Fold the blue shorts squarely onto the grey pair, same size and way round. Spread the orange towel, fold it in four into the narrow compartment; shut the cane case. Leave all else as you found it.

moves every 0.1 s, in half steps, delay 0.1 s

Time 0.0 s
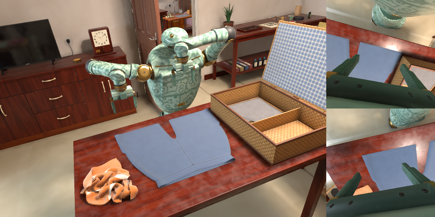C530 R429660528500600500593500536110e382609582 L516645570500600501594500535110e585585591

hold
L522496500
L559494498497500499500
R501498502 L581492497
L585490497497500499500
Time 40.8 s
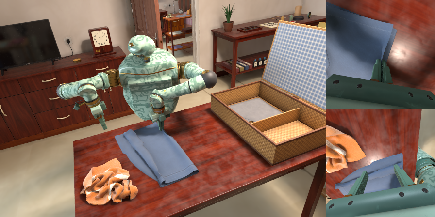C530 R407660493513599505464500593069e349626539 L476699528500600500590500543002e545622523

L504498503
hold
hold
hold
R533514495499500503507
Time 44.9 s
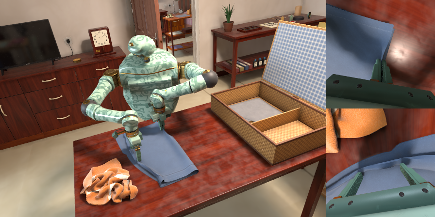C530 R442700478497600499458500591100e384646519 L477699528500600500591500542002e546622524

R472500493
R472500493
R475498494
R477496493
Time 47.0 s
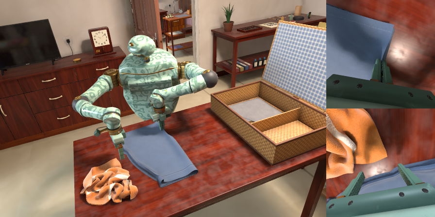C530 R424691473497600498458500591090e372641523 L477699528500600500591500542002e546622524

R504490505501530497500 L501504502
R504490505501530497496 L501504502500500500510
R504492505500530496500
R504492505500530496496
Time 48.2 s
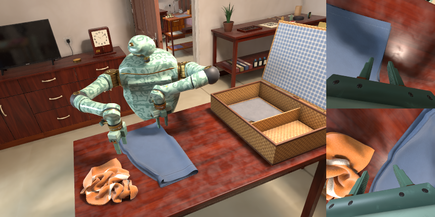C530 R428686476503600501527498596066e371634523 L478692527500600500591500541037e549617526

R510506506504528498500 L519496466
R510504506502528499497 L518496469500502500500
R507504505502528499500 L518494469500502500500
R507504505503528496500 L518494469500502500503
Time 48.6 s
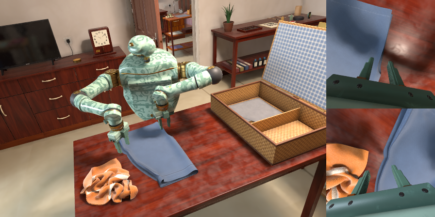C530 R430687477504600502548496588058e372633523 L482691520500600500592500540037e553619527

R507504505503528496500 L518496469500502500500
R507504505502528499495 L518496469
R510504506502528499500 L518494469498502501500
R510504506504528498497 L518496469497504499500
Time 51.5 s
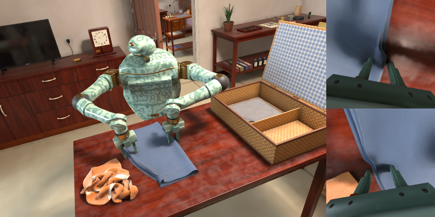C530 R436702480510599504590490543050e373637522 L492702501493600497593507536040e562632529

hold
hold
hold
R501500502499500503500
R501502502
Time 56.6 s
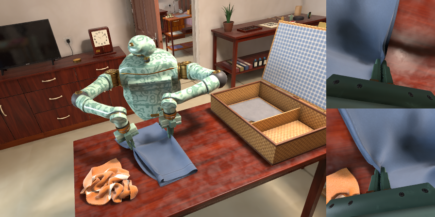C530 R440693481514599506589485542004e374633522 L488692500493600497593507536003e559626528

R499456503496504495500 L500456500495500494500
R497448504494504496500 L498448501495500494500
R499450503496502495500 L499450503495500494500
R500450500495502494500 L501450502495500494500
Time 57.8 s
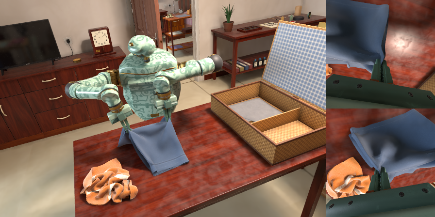C530 R440665482524597494590480539004e367620527 L488665500505599487593500536003e554605532

hold
hold
hold
R498498501
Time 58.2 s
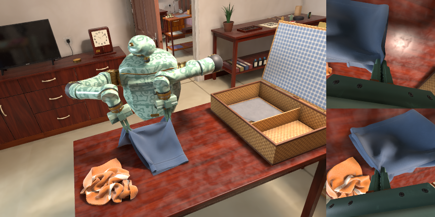C530 R440665481524597495590480539004e367620527 L488665500505599487593500536003e554605532

R499496503
R499496503
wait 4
R499494503 L501494502
R500478500497502499500 L500476500496500497500e498496501
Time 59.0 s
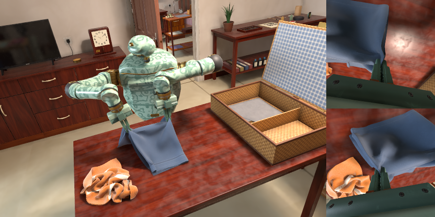C530 R440665482524597495590480539004e367620527 L488665500505599487593500536003e554605532

R501458497494504496500 L501458497494500496500e494484505
R502450499492504497500 L502450499494500496500e493470512
R502450499494502496500 L504450498493500495500
R503448496494502496500 L503450496493500495500
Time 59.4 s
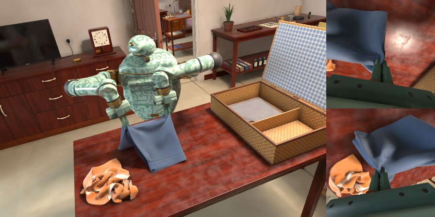C530 R440658481525596491590480537004e367617528 L488658499507598484593500536003e553601534

R501450497493504499500 L501450497494500496500
R501450497493504499500 L501448497494500496500
R501448497494504496500 L501448497493500495500
R501448497494504496500 L503450496493500495500
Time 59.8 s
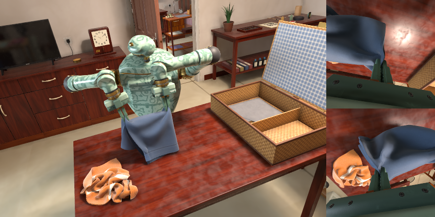C530 R440647480527595485591480537004e368611529 L489647498510597479593499536003e551595537

R501450497492502497500 L503450496493500495500
R503450496492502497500 L504450498494500496500
R504450498494504496500 L505450497494502496500
R516456506495512498500 L518456491494508496500
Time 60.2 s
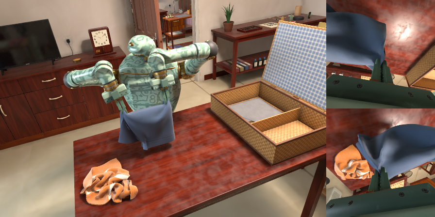C530 R441636479529594480591479536004e368607531 L489636497513596474593497536003e549588541

R530462512496518500500 L532462483495516494500
R538466515496520500500 L539466479495520494500
R536466514495522498500 L537466480494520496500
R534464515495522498500 L536466483494520496500
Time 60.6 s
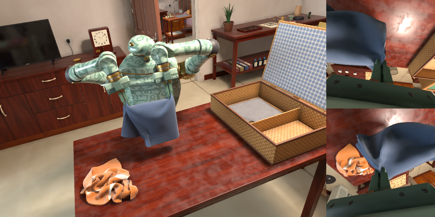C530 R446628481527593473594480526004e373600532 L495628493513594469596495526003e553588543

R534464515493522499500 L536464483496520495500
R535464517494520501500 L537464480496520495500
R535464517496520500500 L537464480494520496500
R534464515495522498500 L537464480493520495500e522518500
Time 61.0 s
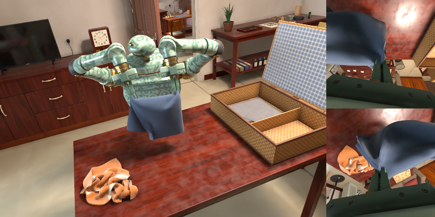C530 R454620483522591465597480511004e380592535 L503620489510593463599494511003e558590544

R534464515495522498500 L535466481495520494500
R534466515495520498500 L535466481496520495500
R534464515495520498500e544474512 L535464481494520496500
R535464517496520500500e547484506 L536466483494520496500
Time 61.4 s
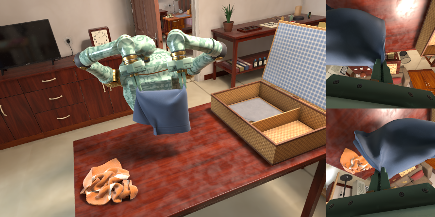C530 R462613486517590459598479496004e389584538 L511613484507591459599491495003e562593544

R534464515494522501500e550486507 L536466483496520495500
R534464515493522499500e551486509 L535464481494520496500
R535464517493520499500e552486511 L535464481494520496500
R533464517496520500500e555488513 L535464481493520495500
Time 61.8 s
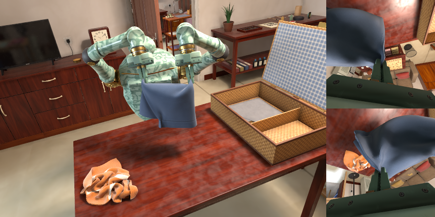C530 R470605489510588453596479481004e399580540 L519605479502589454597488480003e565595545

R529466515496520500500e553490514 L533468482494518496500
R518478509496514500500e533494509 L522480490496510497500
R504492505e511498504
Re498500501
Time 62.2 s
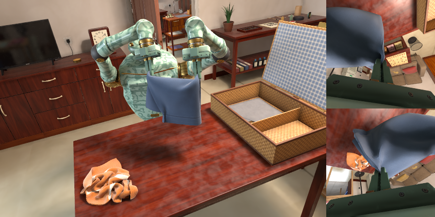C530 R476599492504586450592478469004e410579542 L525599475497587452594486468003e565596544

hold
hold
hold
hold
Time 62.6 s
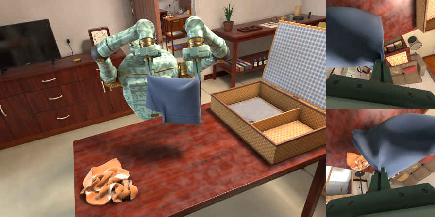C530 R476599492504586449592477469004e410579542 L525599475498587451594485468003e565596544

hold
hold
hold
hold
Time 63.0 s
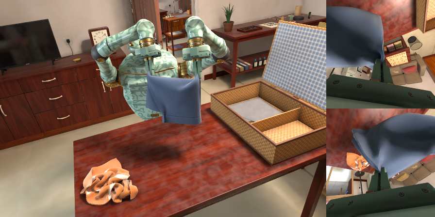C530 R476599492504586449592477469004e410579542 L525599475498587451594485468003e565596544

hold
hold
hold
hold
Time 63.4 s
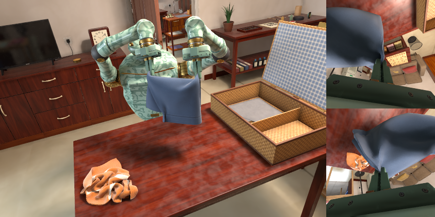C530 R476599492504586449592477469004e410579542 L525599475498587451594485468003e565596544

hold
hold
B500502506
B500507517
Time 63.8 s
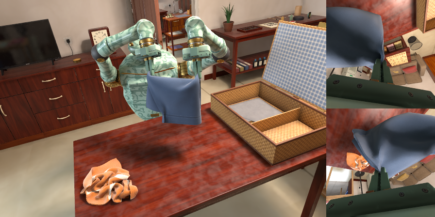C530 R476599492504586449592477469004e410579542 L525599475498587451594485468003e565596544

B500513529
B500518540
B500522551
B499526560
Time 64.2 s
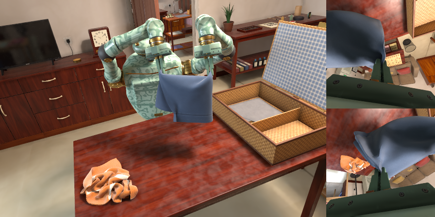C530 R493599494508586450595477477004e423579538 L543599481502587451596485476003e577596553

B499530566
B499532571
B498533574
B498533575
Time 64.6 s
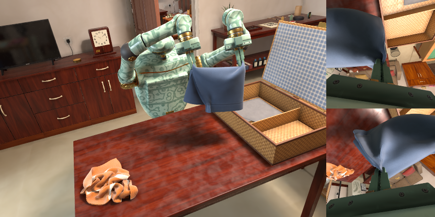C530 R532599504518586453597477496004e454579533 L583599501511587453599485496003e602596579

B499532573
B499531569
B499527561
B499523553
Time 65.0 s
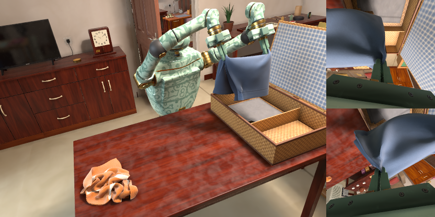C530 R572599524528586458596477517004e489579535 L623599533521587456597485518003e624596613

B499519543
B500514532
B500509520
hold
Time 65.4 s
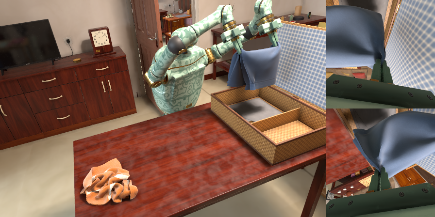C530 R593599541533586462593478530004e510579540 L642599557527587459594485531003e633596635

hold
hold
hold
hold
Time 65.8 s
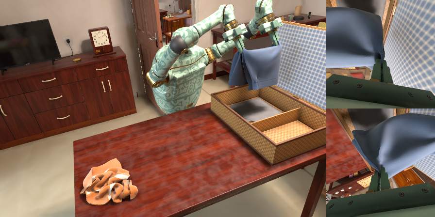C530 R595599542534586462592477532004e512579541 L644599559528587460594485532003e633596638

hold
hold
hold
hold
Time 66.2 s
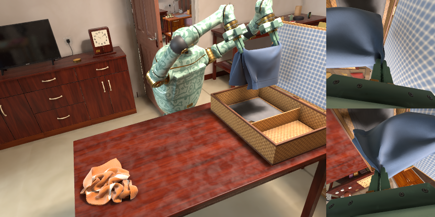C530 R595599542534586462592477532004e512579541 L644599559528587460594485532003e633596638

R498498501 L498498501499500498500
L498498501
hold
L499498503500498500500
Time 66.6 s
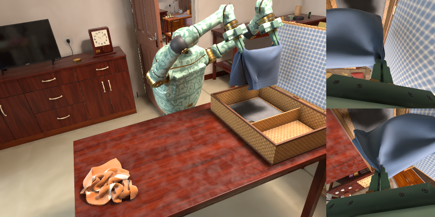C530 R595599542534586462592477531004e512579541 L644599559528587459594485531003e634597638

hold
hold
hold
hold
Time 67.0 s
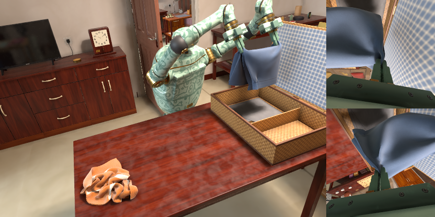C530 R595599542534586462592477531004e512578541 L644599559528587460594485531003e634597638

hold
hold
hold
hold
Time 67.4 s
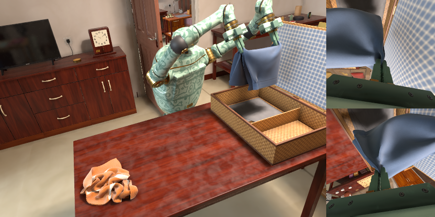C530 R595599542534586462592477531004e512578541 L644599559528587460594485531003e634596638

hold
hold
hold
hold
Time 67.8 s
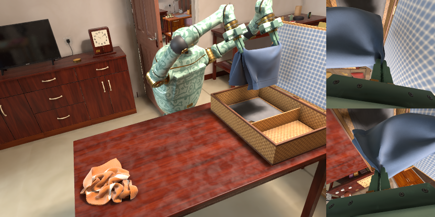C530 R595599542534586462592477531004e512578541 L644599559528587460594485531003e634596638

hold
hold
hold
hold
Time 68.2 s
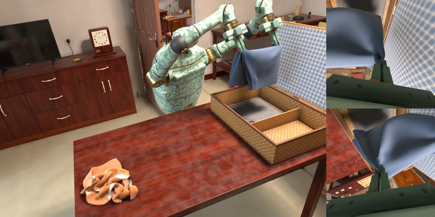C530 R595599542534586462592477531004e512578541 L644599559528587460594485531003e634596638

hold
hold
hold
hold
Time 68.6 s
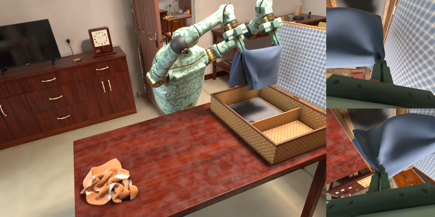C530 R595599542534586462592477531004e512578541 L644599559528587460594485531003e634596638

hold
hold
hold
hold
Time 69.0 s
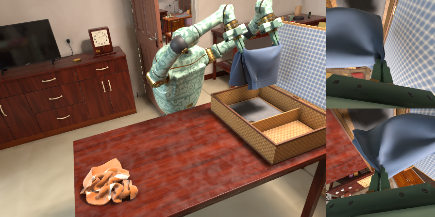C530 R595599542534586462592477531004e512578541 L644599559528587460594485531003e634596638

hold
hold
hold
hold
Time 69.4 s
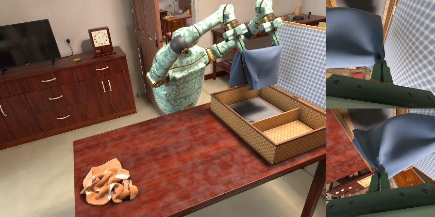C530 R595599542534586462592477531004e512578541 L644599559528587460594485531003e634596638

hold
hold
hold
hold
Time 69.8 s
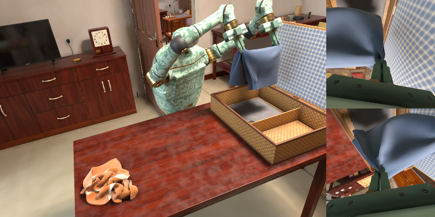C530 R595599542534586462592477531004e512578541 L644599559528587460594485531003e634596638

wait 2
R505512478497500499500 L506512480499498498500
R512524456 L515526457496498497500
R516532446497500499500 L520532448
R514530447495500498500 L519530451495500498500
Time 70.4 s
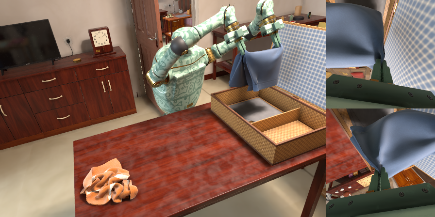C530 R597601538534586461592477531004e513581539 L645601554528587459594485532003e634599634

R513528449493500499500 L517528452494498496500
R513528449495500498500 L517528452494498496500
R514530447495500498500 L519530451496498495500
R514530447 L517532452496498495500
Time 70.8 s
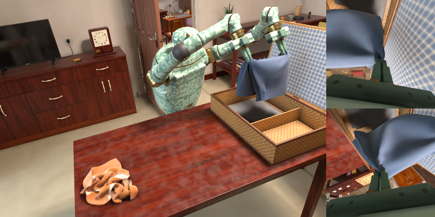C530 R600608527535584459592477532004e514586533 L649608543529585456594485532003e634604627

R510532460496500500500 L512534465
R505536473 L509534478
R503538479 L509536482
R503538479 L507538481
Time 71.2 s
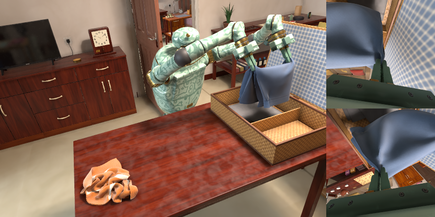C530 R603616518535583457592477532004e515592529 L652616535530584455593484532003e634609621

R504540476 L507540481
R503538479 L507538481
R503538479 L507538481
R502538481 L506538484
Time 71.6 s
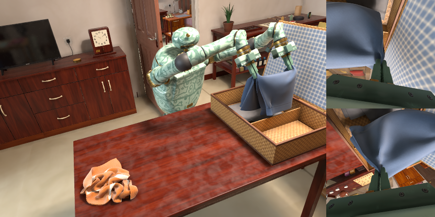C530 R605625513536583457592477532004e516597525 L654625530530584455593484532003e634614619

R496536497501500502500 L500536500502498499500
R489534514503498501500 L493532519503498501500
R487530524503498501500 L492530529503498501500
R488530526504500503500 L492530529503498501500
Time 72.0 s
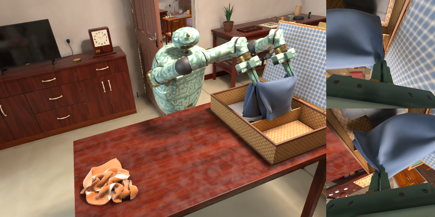C530 R605633513536583458592477532004e515601522 L654633530530584455593484532003e636618620

R487532524504500503500 L491532527505498502500
R487534524504498503500 L491532527
R485532525504498503500 L491530527503498501500
R485532525 L491530527503498501500
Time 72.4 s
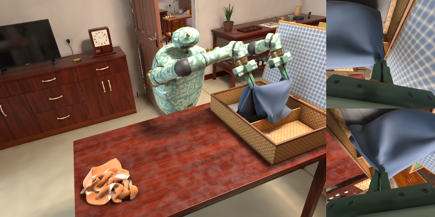C530 R603640518535585460592477532004e514602520 L652640535529586457593484532003e640622626

R487532524504500503500 L491532527505498502500
R487532524 L492532529
R487532524504498503500 L492530529504498500500
R486530527506498504500 L490530529505498502500
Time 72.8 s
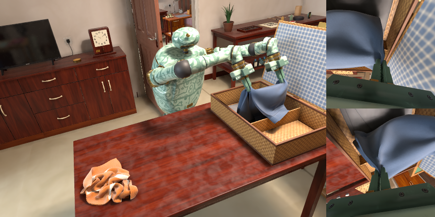C530 R601647524534586462592477532004e514603519 L650647541528587460593485532003e642625631

R486530527506498504500 L490530529505496502500
R486532527504498505500 L490530529505498502500
R486532527504498503500 L490530529505498502500
R484530528505498502500 L490530529505498502500
